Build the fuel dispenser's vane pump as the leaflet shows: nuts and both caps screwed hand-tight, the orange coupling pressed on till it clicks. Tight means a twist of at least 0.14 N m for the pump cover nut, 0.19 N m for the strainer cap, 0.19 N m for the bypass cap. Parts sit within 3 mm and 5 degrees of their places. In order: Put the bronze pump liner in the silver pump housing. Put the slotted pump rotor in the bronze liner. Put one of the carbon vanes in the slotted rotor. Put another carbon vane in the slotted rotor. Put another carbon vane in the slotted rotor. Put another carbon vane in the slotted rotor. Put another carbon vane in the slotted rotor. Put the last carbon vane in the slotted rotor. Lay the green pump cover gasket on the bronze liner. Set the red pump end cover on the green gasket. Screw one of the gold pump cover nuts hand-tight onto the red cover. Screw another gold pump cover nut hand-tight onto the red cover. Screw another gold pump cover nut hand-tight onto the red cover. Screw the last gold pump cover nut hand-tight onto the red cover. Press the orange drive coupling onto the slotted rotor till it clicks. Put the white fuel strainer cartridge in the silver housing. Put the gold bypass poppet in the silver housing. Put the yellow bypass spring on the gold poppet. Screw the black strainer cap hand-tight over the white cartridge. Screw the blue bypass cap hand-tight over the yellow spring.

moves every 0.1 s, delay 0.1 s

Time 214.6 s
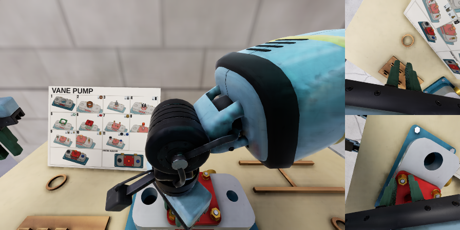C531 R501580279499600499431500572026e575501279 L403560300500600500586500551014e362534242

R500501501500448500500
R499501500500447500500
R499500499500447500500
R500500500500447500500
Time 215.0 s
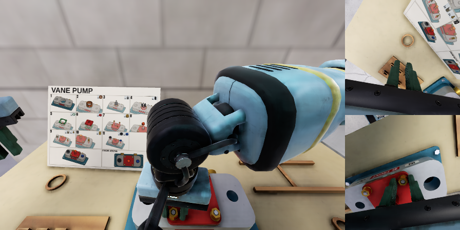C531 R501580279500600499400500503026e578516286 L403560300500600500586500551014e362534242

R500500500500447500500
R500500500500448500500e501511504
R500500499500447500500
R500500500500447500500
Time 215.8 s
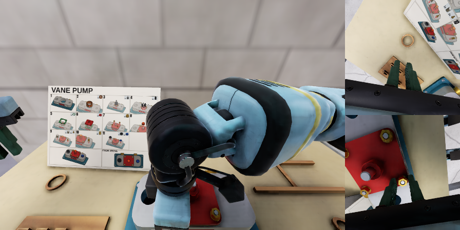C531 R501580279500600499502499400026e577527290 L403560300500600500586500551014e362534242

R500500499500448500500
R500500500500447501500
R500501500500447500500
R500500500500447500500e497509502
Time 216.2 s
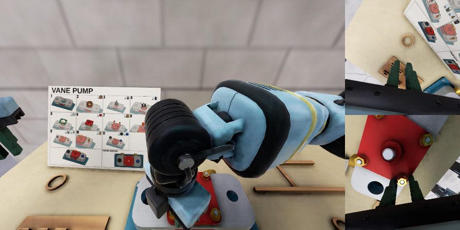C531 R501580279500600499573500431026e577531292 L403560300500600500586500551014e362534242

R499500500500447500500
R500500500500447500500
R500500500500447500500
R500500500499447500500e498507501
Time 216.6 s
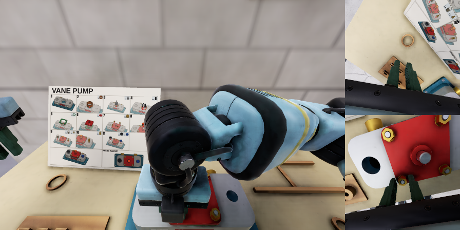C531 R501580279500600499600500506026e576536293 L403560300500600500586500551014e362534242

R500500500500448500500
R500500500500447500500
R500501500500449500500e502497500
R500500500500465500500
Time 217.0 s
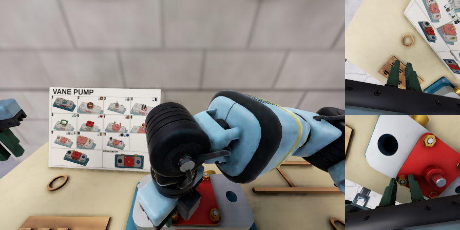C531 R501581279500600499565501576026e576541294 L403562300500600500586500551014e362535242

R500499500500487500500
hold
R500500500500500500474
Re500495499
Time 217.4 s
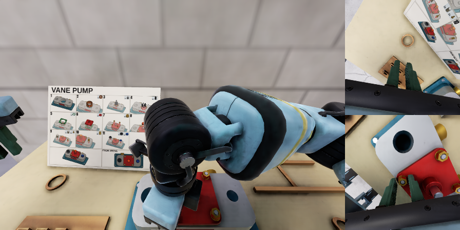C531 R501580279500600499539501592026e576538293 L403560300500600500586500551014e362534242

hold
hold
R500500499500502500500
R500500500500518500500
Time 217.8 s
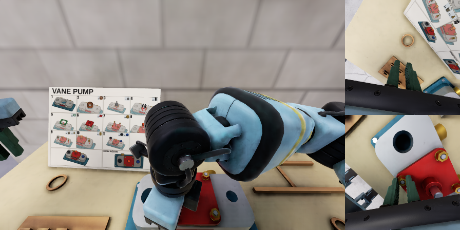C531 R501581279500600499539501592016e576538293 L403561300500600500586500551014e362534242

R500500500500539500500
R500500500500550500500
R500500500500553500500e502488498 Le500500499
R500500500500553500500
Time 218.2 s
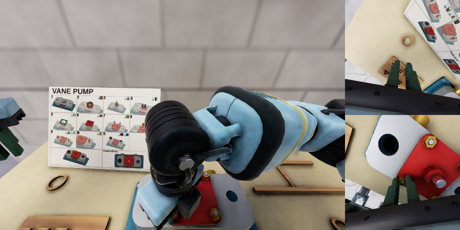C531 R501581279500600499578501563016e577536293 L403561300500600500586500551014e362534242

R500500500500553500500
R500500500500552500500e501488497
R500500500500553500500
R500500500500553499500
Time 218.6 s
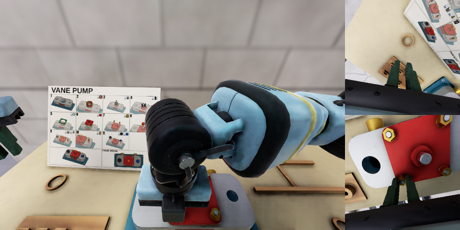C531 R501580279499600499599500487016e577530291 L403560300500600500586500551014e362533242

R500500500500553499500e500485496
R500500500500552500500
R501500500500553500500
R501500500500553500500
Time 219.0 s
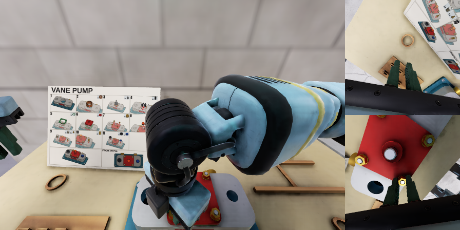C531 R501580279500600499560499420016e578524290 L403560300500600500586500551014e362533242

R501500500500553499500e500485495
R501500500500553499500
R501500500500553499500
R501500501500553499500e498483493
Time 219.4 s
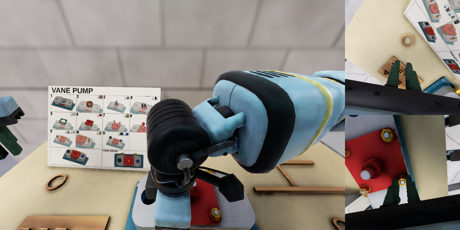C531 R501580279499600499484499401016e578519288 L403560300500600500586500551014e362533242

R501500501500552499500
R501500501500553499500
R501500501500553499500
R501499501500553499500e496481491
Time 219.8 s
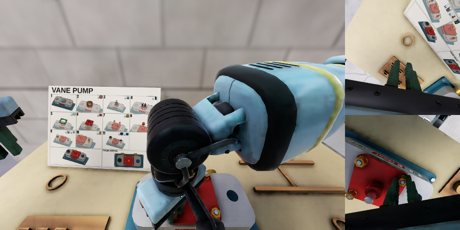C531 R501580279499600499417499444016e577512285 L403560300500600500586500551014e362533242

R501499501500553499500
R502499501501553499500
R502499501501553499500e495480488
R502499501500553499500
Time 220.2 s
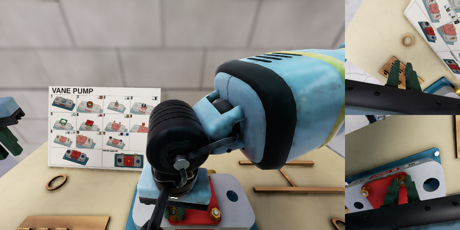C531 R501581279499600499402499520016e576505281 L403560300500600500586500551014e362533242

R502499502500551499500
R502499502500535499500
hold
hold
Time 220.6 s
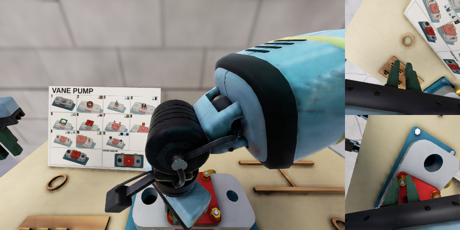C531 R501581279498600499438500578016e574498277 L403560300500600500586500551014e362533242

R502499501500500499500
hold
R502499502500500499510
hold
hold
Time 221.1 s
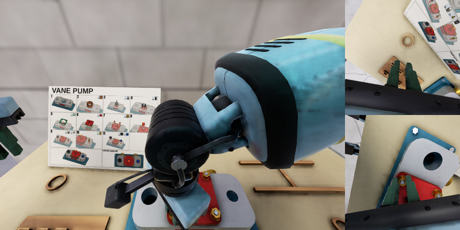C531 R501581279499600499440500580022e574498277 L403560300500600500586500551014e362533242

hold
R500500499500498499500
R500500499500482500500e505518512
R499500499500462500500e512544527
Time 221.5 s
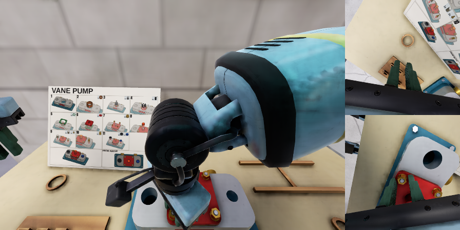C531 R501580279500600499439501579026e573498277 L403560300500600500586500551014e362533242

R500501500500453500500e510545525
R500501501500451500500
R499500500500450500500
R499500499500450501500
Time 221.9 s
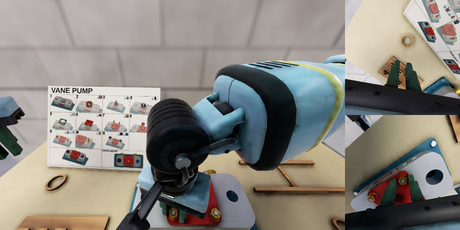C531 R501580279500600499403500526026e577513285 L403560300500600500586500551014e362533242

R500500500500450501500
R500500500500450500500
R500500500500451500500e499511504
R500501499500451500500
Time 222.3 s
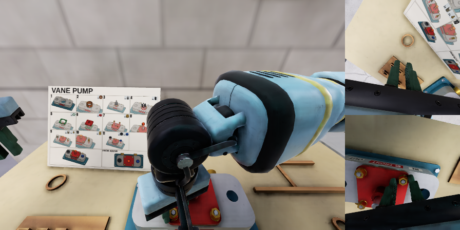C531 R501580279500600499412499452026e578520288 L403560300500600500586500551014e362533242

R500500500500450500500
R500500500500450500500
R499500500500450501500e500507502
R500500500500450500500e501503501
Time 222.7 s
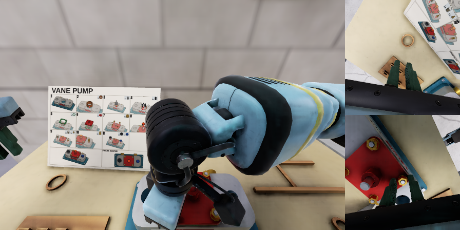C531 R501580279500600499469499405026e578526290 L403560300500600500586500551014e362533242

R500500500500450500500
R500500499499450500500e498508502
R500500500500450500500
R499500500500450500500
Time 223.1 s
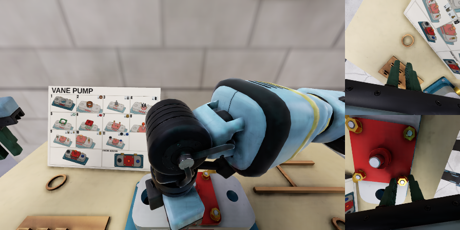C531 R501580279500600499543499410026e577528291 L403560300500600500586500551014e362533242

R500501500500450500500
R500500500500450500500e499508502
R500500500500451500500
R499500500500452500500
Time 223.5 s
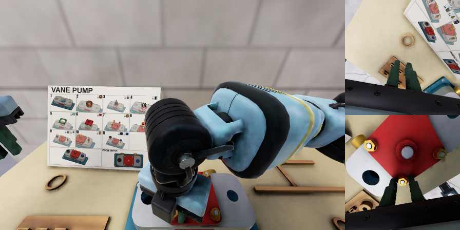C531 R502580279500600499594500465026e577533292 L403560300500600500586500551014e362533242

R500501500499467500500
R500500500500487500500
R501500500500498500500
R500500499500500500474
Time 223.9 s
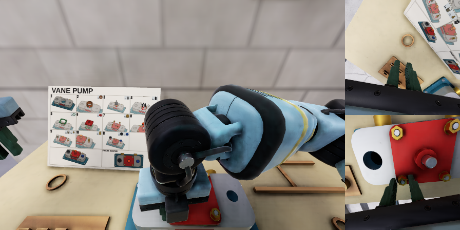C531 R501580279500600499599500513026e576536293 L403560300500600500586500551014e362533242

R500500500
hold
hold
R500500500500502500500
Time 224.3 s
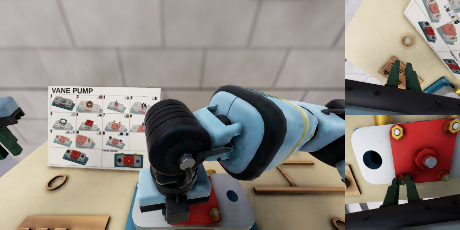C531 R501580279500600499599500513016e576536293 L403560300500600500586500551014e362533242

R500500500500519500500
R500500500500540500500e501491498
R500500500500551500500
R500500500500554500500
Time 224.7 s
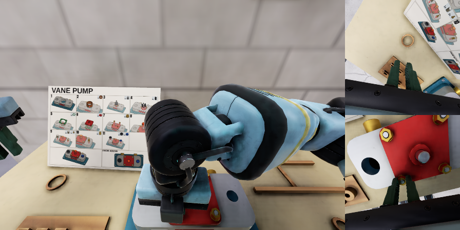C531 R501580279500600499599500483016e577535292 L403560300500600500586500551014e362533242

R501500500500553500500e502488497
R501500500500554499500
R501500500500554499500
R501500500500554499500e501485496
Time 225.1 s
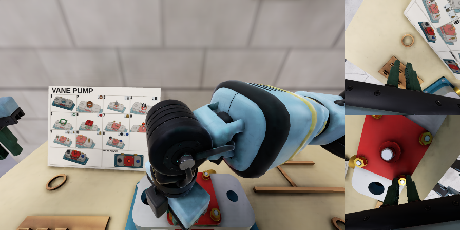C531 R501580279499600499554499416016e577530291 L403560300500600500586500551014e362533242

R501500500500554499500
R501500500500553499500
R501499500500554499500
R501499500500554499500e499485495
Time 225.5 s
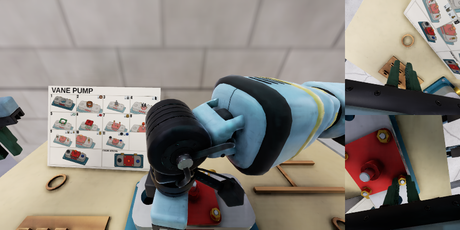C531 R501580279499600499477499403016e578524290 L403560300500600500586500551014e362533242

R501499500500554499500
R501499500500554499500
R501499500500554499500e499482493
R501499500500554499500
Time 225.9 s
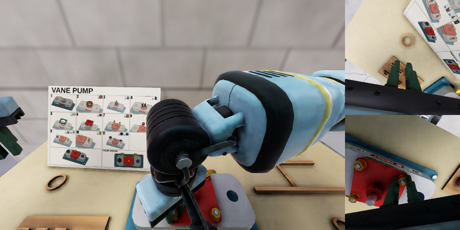C531 R501580279499600499413499451016e578518288 L403560300500600500586500551014e362533242

R501499500500554499500
R501499500500553499500
R501499500500537499500
R501499500500516500500
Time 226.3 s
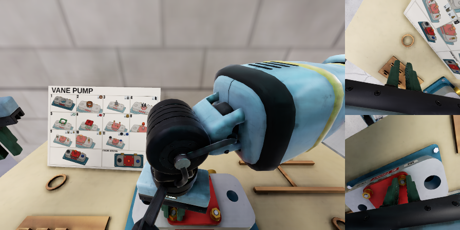C531 R501580279500600499404500529018e577512285 L403560300500600500586500551014e362533242

hold
hold
R501499500500500499510
R501499500500500499508
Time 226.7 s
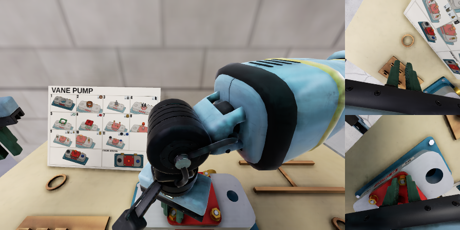C531 R501580279499600499409500541018e577511284 L403560300500600500586500551014e362533242

hold
hold
hold
hold
R500493500
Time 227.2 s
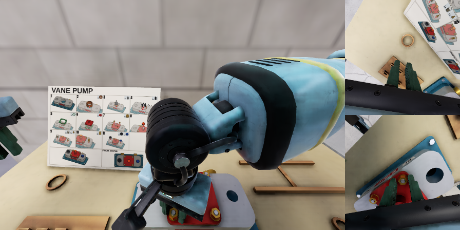C531 R501580279500600499409501541026e577510284 L403560300500600500586500551014e362533242

R500484501501498500526
R501474506506490498500e502495497
R503468514510481497500e502500500
R506471529514474497500e507501499
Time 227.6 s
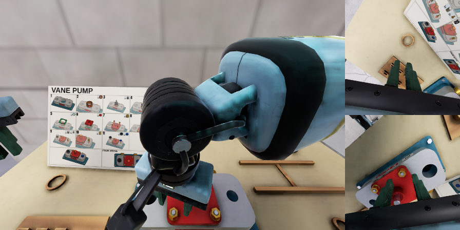C531 R502571281501600505405500531049e577509283 L403560300500600500586500551014e362533242

R509478544517469497500
R510488551518468499500
R509497553517468501500
R509505553517468503500
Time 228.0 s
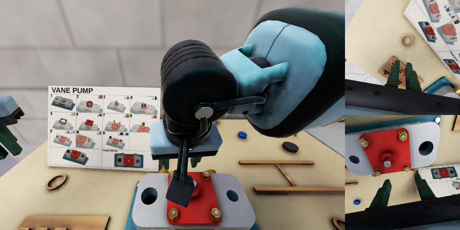C531 R505563300495596529401499486052e583510283 L403560300500600500586500551014e362533242

R508510552517468506500e539528498
R506513550516467509500e540534496
R505513547515468510500e537538495
R505514542513471510500
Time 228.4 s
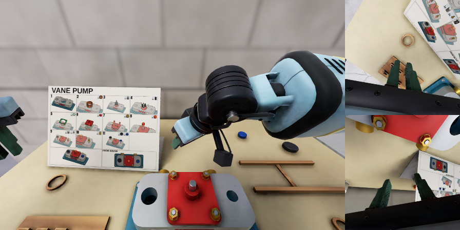C531 R509568323468585543420500441052e599523282 L403560300500600500586500551014e362533242

R504514537510474511500
R503514533508475511500
R503514530507477511500
R503513528506478511500e503540501
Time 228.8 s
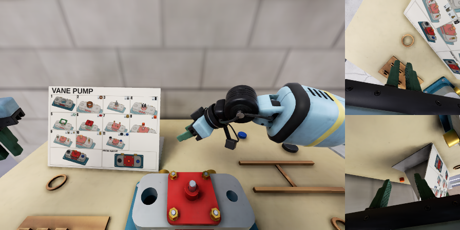C531 R510574339440572536449500414052e609539281 L403560300500600500586500551014e362534242

R503513528505479511500e493547505
R503514527504479511500e482551508
R504514526503478512500e472545510
R504515522502480511500e468531511
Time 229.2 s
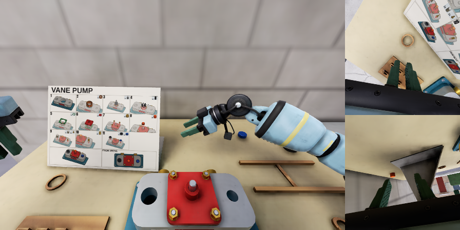C531 R512579351420558517479499402052e606558283 L403560300500600500586500551014e362533242

R503514517502483509500
R501509511502489506500
hold
hold
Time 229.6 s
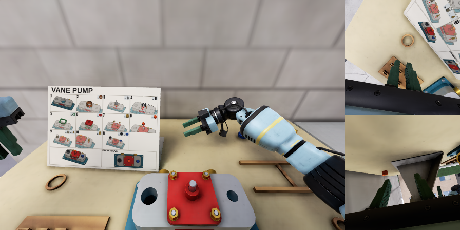C531 R513584357412547500501500400052e593567287 L403560300500600500586500551014e362533242

R501500500
R501500500500500500500
hold
B501501500
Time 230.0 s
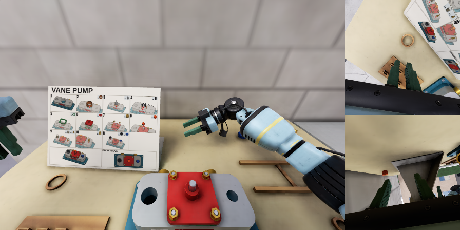C531 R514584357412547500501500400052e593567287 L403560300500600500586500551014e362533242

B507505500
B518512500
B528520500
B536527500
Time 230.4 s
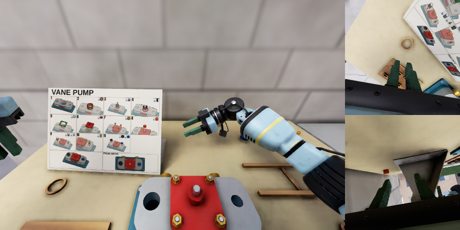C530 R513584357411547500501501400052e593568287 L403560300500600501586500551014e363534241

B541530500
B541530500
B538528500
B532523500
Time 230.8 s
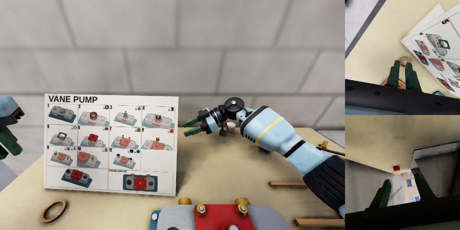C531 R514584357412547500501500400052e594567285 L403560300500600500586500551014e364533239

B523516500
B511508500
R502499498
hold
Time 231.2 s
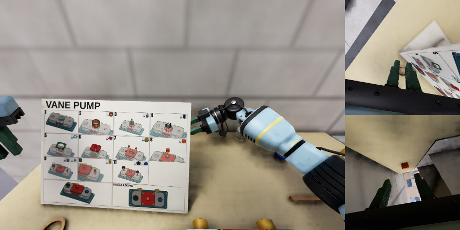C531 R514584357412547500501500400052e593567286 L403560300500600500586500551014e363533241

hold
hold
hold
hold
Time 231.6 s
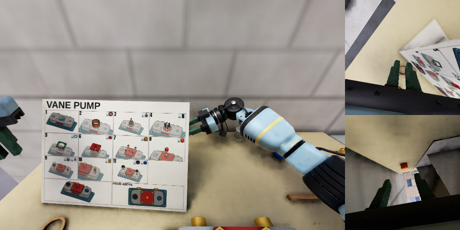C531 R513584357412547500501500400052e593567287 L403560300500600500586500551014e362533242

R498499500
R488498500
R476496499
R463499499
